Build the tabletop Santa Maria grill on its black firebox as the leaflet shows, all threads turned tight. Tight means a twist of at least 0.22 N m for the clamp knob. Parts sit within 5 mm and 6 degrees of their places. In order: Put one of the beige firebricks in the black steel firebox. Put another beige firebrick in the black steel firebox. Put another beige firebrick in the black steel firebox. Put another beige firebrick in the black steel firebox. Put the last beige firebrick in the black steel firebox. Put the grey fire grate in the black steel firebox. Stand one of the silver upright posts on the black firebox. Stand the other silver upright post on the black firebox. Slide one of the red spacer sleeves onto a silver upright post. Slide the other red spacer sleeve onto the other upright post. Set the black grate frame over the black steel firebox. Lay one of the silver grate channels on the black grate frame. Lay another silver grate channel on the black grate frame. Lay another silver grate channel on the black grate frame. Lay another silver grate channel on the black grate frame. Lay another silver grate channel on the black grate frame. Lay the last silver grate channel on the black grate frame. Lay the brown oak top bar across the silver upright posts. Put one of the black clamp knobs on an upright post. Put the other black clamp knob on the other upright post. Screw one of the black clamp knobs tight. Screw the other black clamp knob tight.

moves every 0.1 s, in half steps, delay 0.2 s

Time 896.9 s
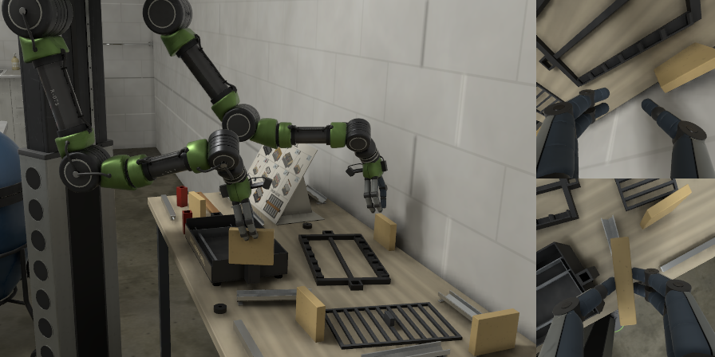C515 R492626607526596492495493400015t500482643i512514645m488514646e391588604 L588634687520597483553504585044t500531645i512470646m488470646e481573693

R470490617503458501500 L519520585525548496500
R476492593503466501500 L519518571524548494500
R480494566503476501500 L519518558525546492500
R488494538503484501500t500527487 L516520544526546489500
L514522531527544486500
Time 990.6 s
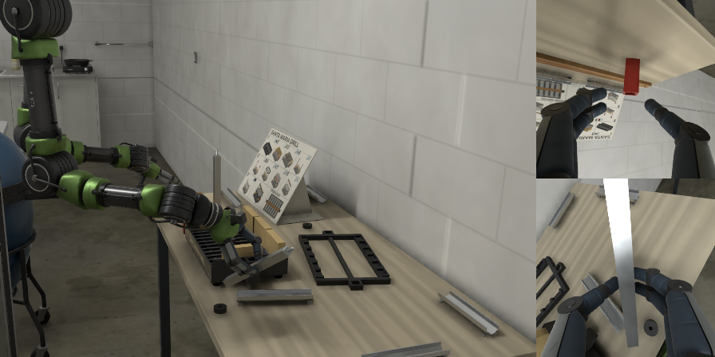C515 R496637581563576483446527420013t500485644i512516646m488516646e370590603 L412650792557561555431500572052t500535645i512466646m488466647e324590701

R488448594482470460500
R488452590482468460500
R489458584482470460500
R490464582482470460500
R491470579482470460500
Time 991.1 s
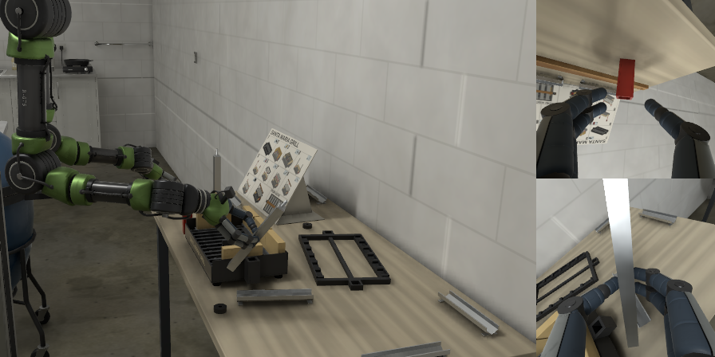C515 R494626600583555489471526408013t500485644i512516646m488516646e359590605 L413652795556562556429500571052t500535645i512466646m488466647e328590704

R491474574482468460500
R492478572482468460500
R490482568483468462500
R490486564483468462500
R490488559483470462500
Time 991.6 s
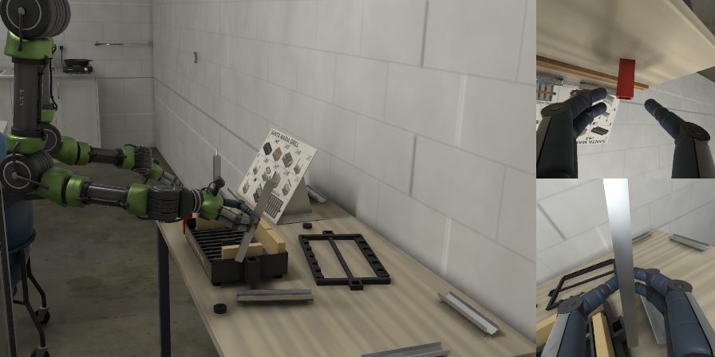C515 R493621615595531502496519402013t500485644i512516646m488516646e355589605 L413652795556562556429500571052t500535645i512466646m488466647e328590704

R493492553484472464500
R494496546485474467500
R494500537488476472500
R494502528489480479500
R496502518492486484500t500527485i500473486m500473486
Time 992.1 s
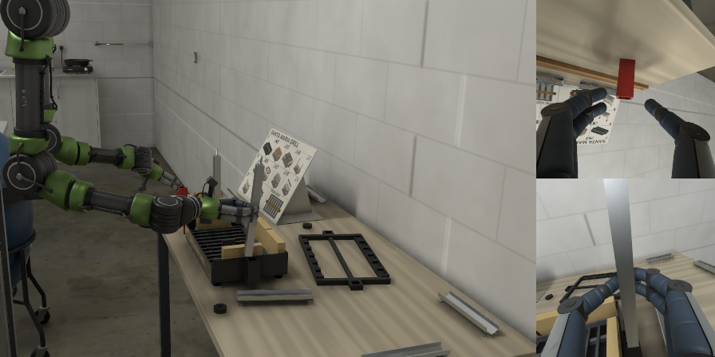C515 R492619626598509519518506402013t500485644i512516646m488516646e358590604 L413652795556562556429500571052t500535645i512466646m488466647e328590704

R498502510494490488500
hold
hold
hold
hold
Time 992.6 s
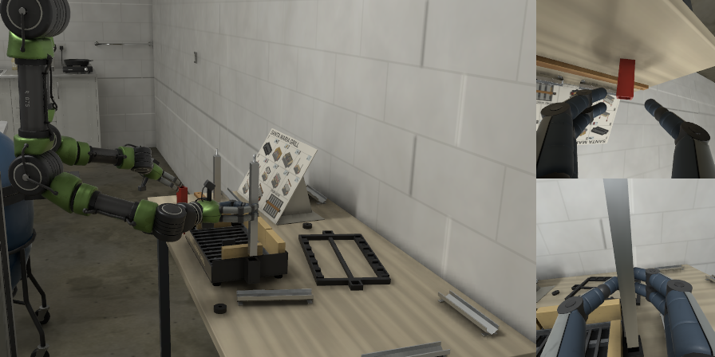C515 R492620629596501526526500404013t500485644i512516646m488516646e361590604 L413652795556562556429500571052t500535645i512466646m488466647e328590704

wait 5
R496498497 L499500498
hold
hold
hold
hold
R497504499502500499500
R497512499
R497518499
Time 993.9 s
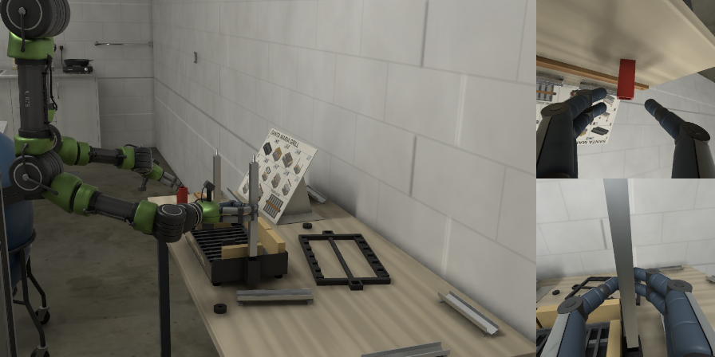C515 R492620629596501527527499404013t500485644i512516646m488516646e361590604 L413652795556562556429500571052t500535645i512466646m488466647e328590704

R499522498
R499522498
R499518498
R497512499
hold
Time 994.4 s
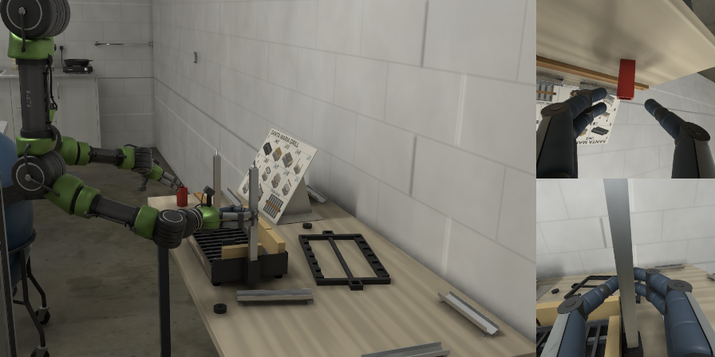C515 R492624629596500527527500404013t500485644i512516646m488516646e363590604 L413652795556562556429500571052t500535645i512466646m488466647e328590704

hold
Rt500527486m500472486
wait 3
L505506506
R497502499 L514512513
R498524501 L520520521
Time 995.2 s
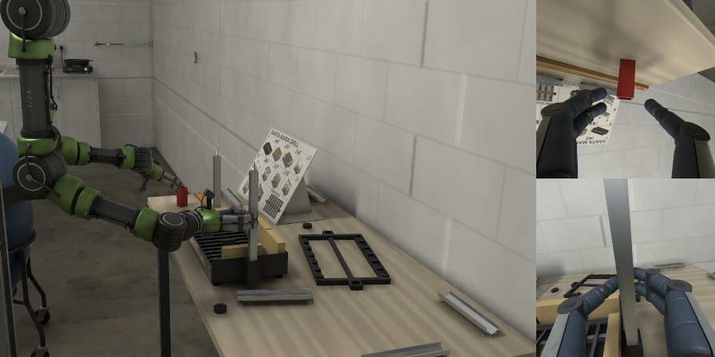C515 R492625629596500527527500404013t500485644i512516646m488516646e364590604 L413652795556562556429500571052t500535645i512466646m488466647e328590704

R498548501500502500500 L525526527t500496500i500504500m500504500
R498562501 L528530528501500502500t500491499i500506500m500507499
R498562501 L528530528t500497500i500502500m500503500
R497548499 L524526524t500495499i500504499m500505499
R497534499 L519520519t500485496i500513497m500513497
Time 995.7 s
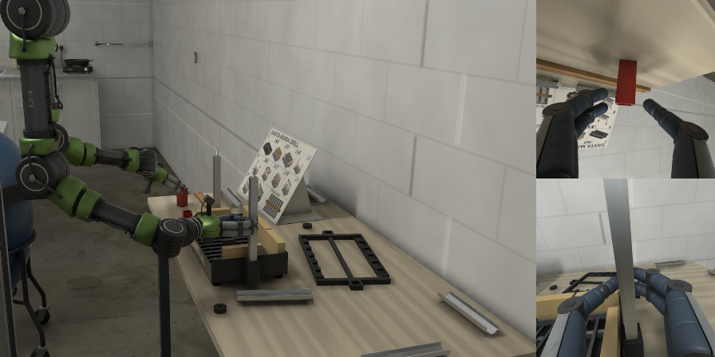C515 R492631629597500526526500403013t500485644i512516646m488516646e366590604 L417656799556561556429500571045t500531645i512469646m488470647e333590708

Lt500496500i500503500m500503500
R497508499 Lt500504501i500498501m500497501
Lt500509503i500494502m500494502
Rt500520491i500479490m500478490 Lt500499501i500502501m500503501
Rt500507497i500492497m500492497
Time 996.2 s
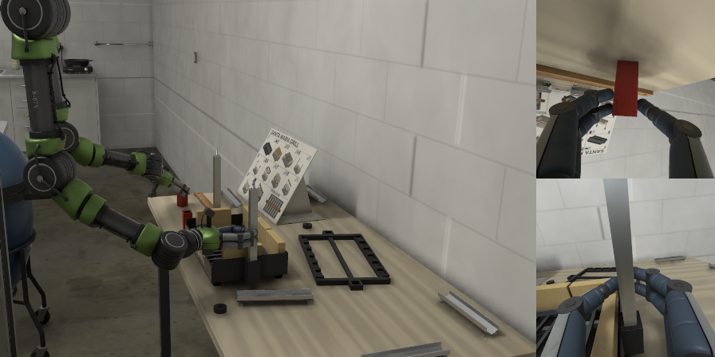C515 R492638629597500526526500403013t500485644i512516646m488516646e370590603 L421660802555562556429499571032t500525644i512475646m488475646e339590712

Rt500499500i500501500m500501500 Lt500494500i500505500m500506500
Rt500498500i500502500m500502500 Lt500495500i500505500m500506500
Rt500498500i500503500m500503500 Lt500495500i500505500
Rt500497500i500504500m500504500 Lt500494498i500505499m500506498
Rt500494500i500505500m500505500 Lt500481492i500514495m500515494
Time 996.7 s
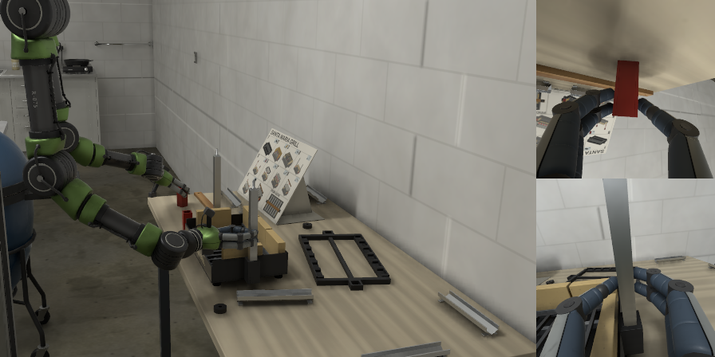C515 R492638629597500526526500403018t500483644i512518646m488518646e370590603 L421660802555562556429500571028t500523646i512477647m488478647e339590712

Rt500495501 Lt500471485i500522491m500523490
Rt500496501m500503500 Lt500473487
Lt500473487i500523491m500524490
Ri500501500 Lt500472486i500525490m500526489
Rt500499500 Lt500471486
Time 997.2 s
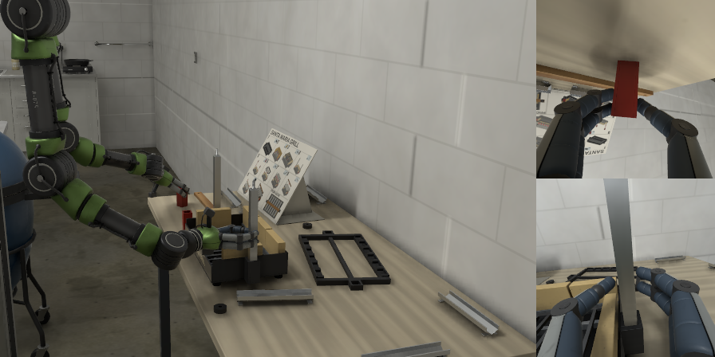C515 R492638629597500526526500403030t500476645i512523646m488523646e370590603 L421660802555562556429500571024t500520644i512479647m488480647e339590712

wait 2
R487500496 L497484499
R473500491 L499466498
R455500487 L503434489500506500500
R444498484 L509408478502510499500
R448498486 L520392451502516499500
R458498488 L531386428501516497500
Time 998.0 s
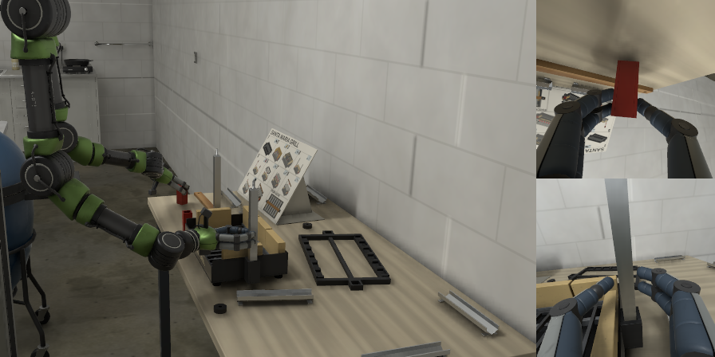C515 R489638629597500526526500403031t500475645i512524646m488524646e367590603 L421657802556562556430499571023t500520644i512479647m488480647e338590711

R474498493 L540390407501516497500
L545394396501516497500
R495500498 L549398389502516499500
L548400388502516499500t500472487
L548400388499516498500
